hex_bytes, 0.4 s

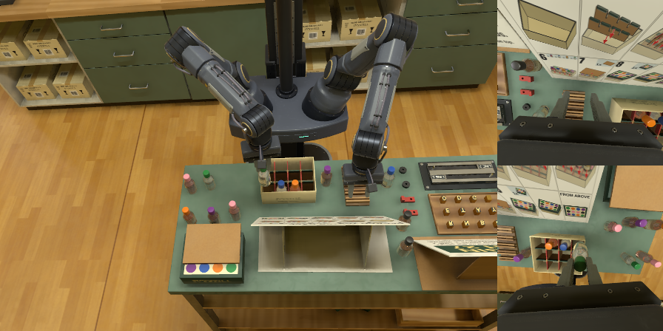R -59 1031 681, 0 100 1, -99 0 -14, 22. L 233 1101 609, 0 99 -10, -100 1 4, 40. Base. Camera 1255, -8 83 55, 99 10 0

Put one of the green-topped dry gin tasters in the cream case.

89D2A48687F980B622FF29A42B485082488F638A2E800800800
